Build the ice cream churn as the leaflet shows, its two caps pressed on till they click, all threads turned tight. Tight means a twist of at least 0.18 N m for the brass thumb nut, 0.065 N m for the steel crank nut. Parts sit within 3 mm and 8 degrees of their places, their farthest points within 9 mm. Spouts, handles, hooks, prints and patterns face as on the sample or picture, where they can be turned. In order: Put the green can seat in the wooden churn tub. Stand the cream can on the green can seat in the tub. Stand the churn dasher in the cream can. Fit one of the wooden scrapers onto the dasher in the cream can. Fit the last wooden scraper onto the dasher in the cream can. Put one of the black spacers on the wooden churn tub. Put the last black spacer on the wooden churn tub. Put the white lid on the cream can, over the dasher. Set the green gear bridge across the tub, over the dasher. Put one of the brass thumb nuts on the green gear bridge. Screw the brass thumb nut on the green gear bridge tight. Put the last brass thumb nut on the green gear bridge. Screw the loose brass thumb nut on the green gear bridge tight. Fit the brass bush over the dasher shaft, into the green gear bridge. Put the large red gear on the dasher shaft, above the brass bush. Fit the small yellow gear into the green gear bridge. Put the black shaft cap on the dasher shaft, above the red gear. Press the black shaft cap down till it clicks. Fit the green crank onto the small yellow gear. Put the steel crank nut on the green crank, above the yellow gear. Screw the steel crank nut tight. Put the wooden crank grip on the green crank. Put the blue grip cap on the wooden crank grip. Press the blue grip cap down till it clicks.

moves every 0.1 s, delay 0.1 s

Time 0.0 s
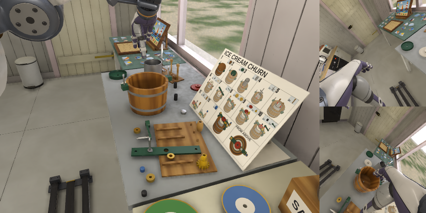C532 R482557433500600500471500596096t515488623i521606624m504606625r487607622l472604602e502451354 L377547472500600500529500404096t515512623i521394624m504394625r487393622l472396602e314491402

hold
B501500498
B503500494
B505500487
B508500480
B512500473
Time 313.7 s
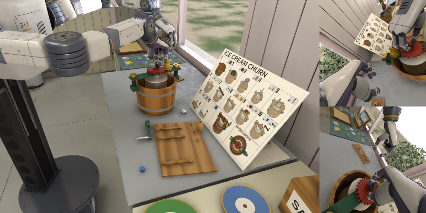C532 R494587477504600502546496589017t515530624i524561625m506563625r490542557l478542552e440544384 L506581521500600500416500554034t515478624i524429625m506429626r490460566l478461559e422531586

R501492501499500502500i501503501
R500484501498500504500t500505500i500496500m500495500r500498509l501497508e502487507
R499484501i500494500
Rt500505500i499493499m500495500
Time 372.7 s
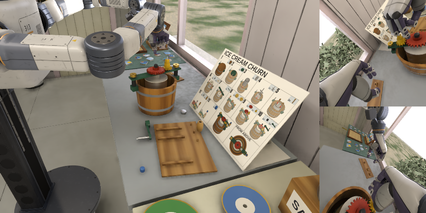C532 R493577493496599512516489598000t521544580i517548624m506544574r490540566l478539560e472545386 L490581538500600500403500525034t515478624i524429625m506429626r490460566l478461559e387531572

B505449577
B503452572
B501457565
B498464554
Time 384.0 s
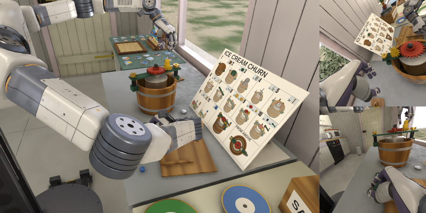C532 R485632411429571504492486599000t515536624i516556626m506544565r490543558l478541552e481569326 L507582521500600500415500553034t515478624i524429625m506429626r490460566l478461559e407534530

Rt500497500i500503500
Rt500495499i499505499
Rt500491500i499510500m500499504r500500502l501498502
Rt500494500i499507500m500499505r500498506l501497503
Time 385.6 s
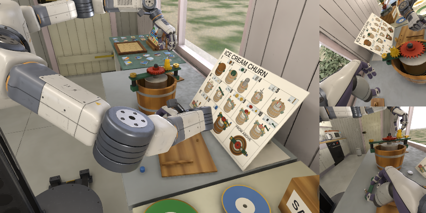C532 R492623411429571504492486599012t515527624i515566625m507543574r490540566l478539559e483565327 L507582521500600500415500553034t515478624i524429625m506429626r490460566l478461559e407534530

hold
hold
hold
Rt500497501i500504501m499500502
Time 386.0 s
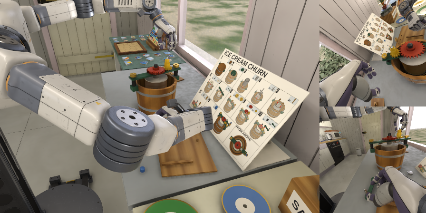C532 R492623411430571504492486599013t515527624i515566625m507544574r490540566l478539559e483565327 L507582521500600500415500553034t515478624i524429625m506429626r490460566l478461559e407534530

Rt499487502i501516502m499502517
Rt499473501i504527501m498522540
Rt500467498i507532498m499545546
Rt501474497i506523497m501553530
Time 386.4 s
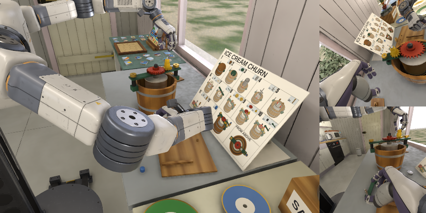C532 R492623411430571504492486599048t514508626i518588627m505554606r490540566l478539559e483565327 L507582521500600500415500553034t515478624i524429625m506429626r490460566l478461559e407534530

Rt501485497i505512497m502541510
Rm501522501
hold
hold
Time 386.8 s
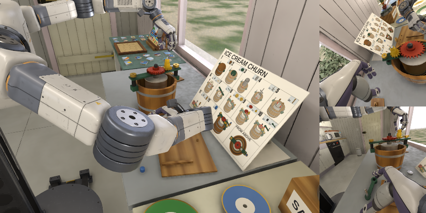C532 R492623411430571504492486599096t515488623i523604625m506603626r490540566l478539559e483565327 L507582521500600500415500553034t515478624i524429625m506429626r490460566l478461559e407534530

hold
hold
hold
hold
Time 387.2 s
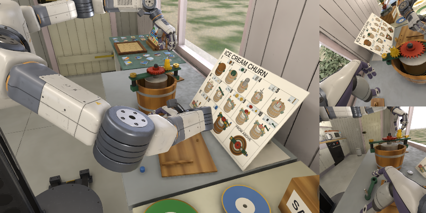C532 R492623411430571504492486599096t515488623i524603625m506606626r490540566l478539559e483565327 L507582521500600500415500553034t515478624i524429625m506429626r490460566l478461559e407534530

R500496500499507497500t500517501i500489500m500488499
R499491500498515494500
R497485500497523491500t499515501i500490500m500489500
R494483503496528489500t499514500i500490499m500488500
R493485508495531488500t500514500i500489500m500488500
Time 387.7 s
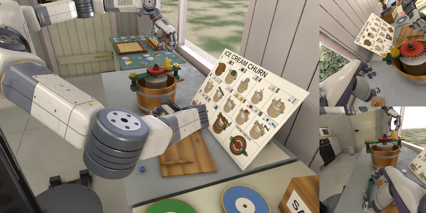C532 R491620411438577516511489599072t515505624i524591626m506593625r490540566l478539559e477559315 L507582521500600500415500553034t515478624i524429625m506429626r490460566l478461559e407534530

R491489513494532489500t500512500i500489500m500488500
R492494513495527491500t500503500i500490500m500488500e492477485
R494497512495521494500t500502500i500495500m501495500
R496499510496517495500t500502500i500496500m501496500
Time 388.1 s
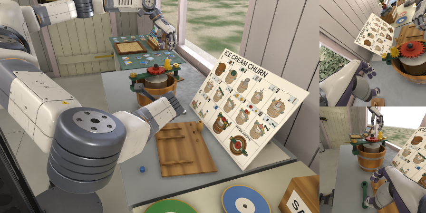C532 R489616416458586529546492589045t515517624i524577625m506577625r490540566l478539559e473550307 L507582521500600500415500553034t515478624i524429625m506429626r490460566l478461559e407535530

R496500509496515496500t500503500
R494501509495516496500t500499500i500499500m500499500
R494503509494517496500t500501500m500499500
R495503510494518496500e503515506
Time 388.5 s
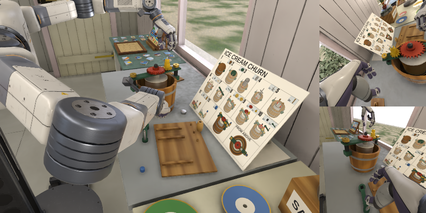C532 R487617419468590531562495578042t515519624i524575625m507575625r490540566l478539559e474549308 L507581521500600500415500553034t515478624i524429625m506429626r490460566l478461559e407535530

R496504511494519496500t500501500e504522509
R495505513492523496500e511523520
R494506517489528496500e520526536
R493507520488532496500e526529552
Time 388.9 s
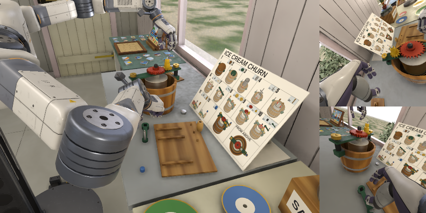C532 R486618424481594529580498560040t515519624i524575625m507574625r490540566l478539559e478558315 L507581521500600500415500553034t515478624i524429625m506429626r490460566l478461559e407534530

R493508520487534497500
R493510517487532499500
R495511514488529500500
R497513508491521500500
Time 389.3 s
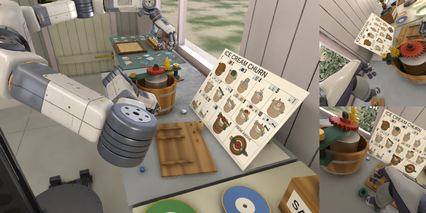C532 R484622430494598519598502522040t515519624i524575625m507574625r490540566l478539559e486569338 L507582521500600500415500553034t515478624i524429625m506429626r490460566l478461559e407535530

R498514504493513500500
R499511501496506500500
hold
hold
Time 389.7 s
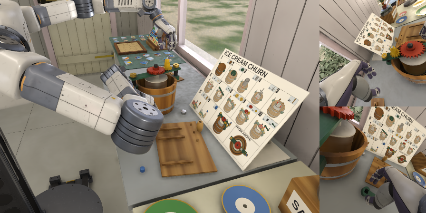C532 R483626432496599513600503505040t515519624i524575625m507574625r490540566l478539559e487573345 L507582521500600500415500553034t515478624i524429625m506429626r490460566l478461559e407535530

hold
R500506500
R500512500
R500520500500500501500e498504501
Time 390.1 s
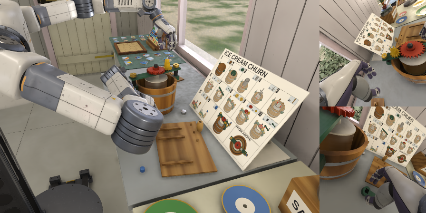C532 R483628432496599512600503505040t515519624i524575625m507574625r490540566l478539559e486573345 L507582521500600500415500553034t515478624i524429625m506429626r490460566l478461559e407535530

R500522501t500505500i500495500m500495500e497506502
R500523500
R500520500t500505500i500495500m500495500
R500513500t500504500i500495500m500495500
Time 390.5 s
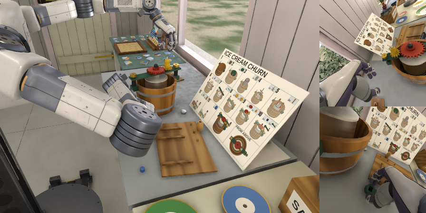C532 R483636432495599512600504505031t515524624i524570625m507570625r490540566l478539559e485576346 L507582521500600500415500553034t515478624i524429625m506429626r490460566l478461559e407534530

R500506500t500504500i500495500m500495500
Rt500499500i500494500m499500500
Rt500505499i500498499m500498499
Rt501514497i499496499m500495498r500501498l501501498
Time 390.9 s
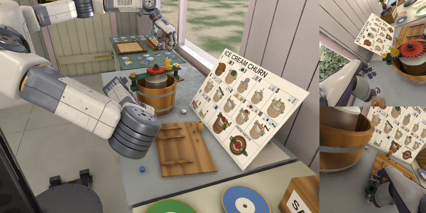C532 R483638432495599513600504505028t515524625i524566626m506567625r490540566l478539559e485577346 L507582521500600500415500553034t515478624i524429625m506429626r490460566l478461559e407534530

R500497500t502517496i499495498m500493498r500500497
R500491500t501515496r500500497l501501497
R500485500i499492498m499492497r500500497
R500481500r500500497l500500498
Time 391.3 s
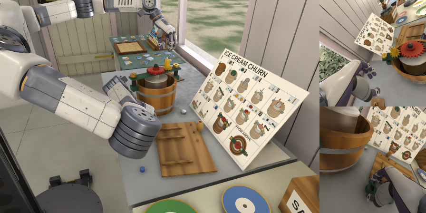C532 R483636432495599513600504505026t515527624i524567625m506567625r490540563l479540557e485576346 L507582521500600500415500553034t515478624i524429625m506429626r490460566l478461559e407534530

R500483500r500500497l500500498
hold
R500497500r500501497l500501498
hold
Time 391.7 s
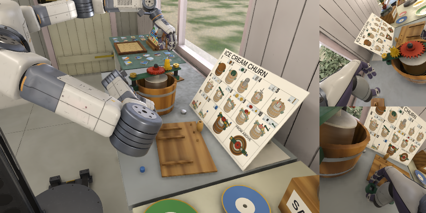C532 R483631432495599513600504505025t515527624i524566625m506567625r490541560l479540554e486574345 L507582521500600500415500553034t515478624i524429625m506429626r490460566l478461559e407534530

Rr500501497l500501498
R500498501
R500491501500498500500
R500481501499494500500r499501499l500501499e505487498
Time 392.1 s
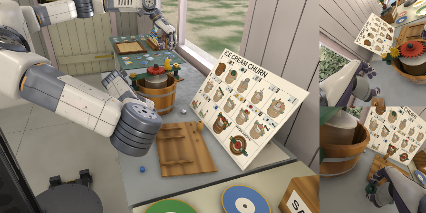C532 R483630432495599513600504505025t515527624i524566625m506567625r490541557l478541552e486574345 L507582521500600500415500553034t515478624i524429625m506429626r490460566l478461559e407534530

R501468501499485499500e507476490
R502458503499476499500e508466483
R504450506499468500500
R505446511499464500500
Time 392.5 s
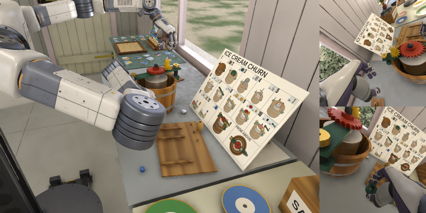C532 R484618433494599510596503527025t515527624i524566625m506567625r490542556l478542551e488567342 L507582521500600500415500553034t515478624i524429625m506429626r490460566l478461559e407534530

R508444517499462500500t502515496r500501499
R510446522499461499500t502514497
R513450529499461499500t502516496i499492498m500491497
R515454534500461499500t501514497m500492498
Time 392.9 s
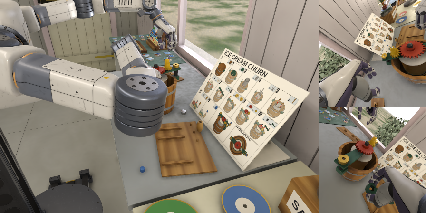C532 R487595440491599504567504574025t515526624i524566625m506567625r490543556l478542551e490551338 L507581521500600500415500553034t515478624i524429625m506429626r490460566l478461559e407534530

R517460540500462499500t501516496
R519466545500461499500t501518495i498491498m500491497e510483540
R521473549500461499500t502520494i498490497m500490496
R522478550500462499500
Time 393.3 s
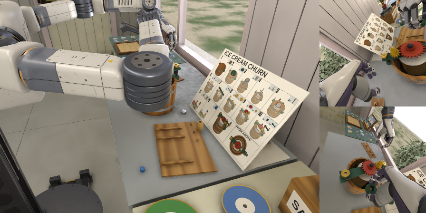C532 R494582456491600498524504597025t515527624i523566626m506567626r490543556l478542551e494544352 L507582521500600500415500553034t515478624i524429625m506429626r490460566l478461559e407536530

R523479552500461498500
R522482551500462498500
R520484547501465498500
R519488541501469499500
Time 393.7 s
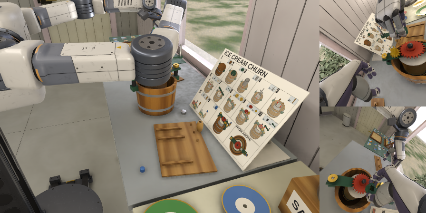C532 R502575473493600495480504598025t515527624i523566625m506566625r490543556l478542551e494544372 L507581521500600500415500553034t515478624i524429625m506429626r490460566l478461559e407535530

R515496532501475499500
R511506522501482499500e484493545
R507510512501489499500
R504507504
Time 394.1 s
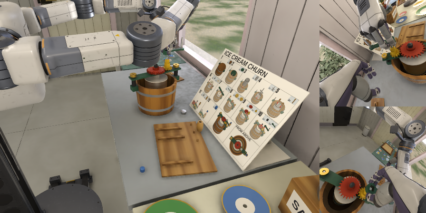C532 R507575485496600494450503587025t515527624i523566625m506566625r490543556l478542551e487541398 L507581521500600500415500553034t515478624i524429625m506429626r490460566l478461559e407534530

hold
hold
hold
R500501499501501498500
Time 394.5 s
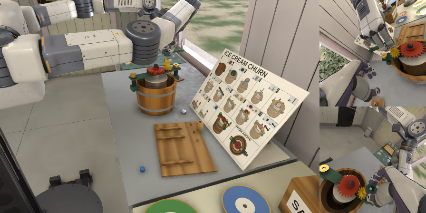C532 R507575485496600495449503586025t515527624i523566625m506566625r490543556l478542551e487541399 L507582521500600500415500553034t515478624i524429625m506429626r490460566l478461559e407535530

R499502498501501497500
R500505498501501498500
R500507499
R500509500
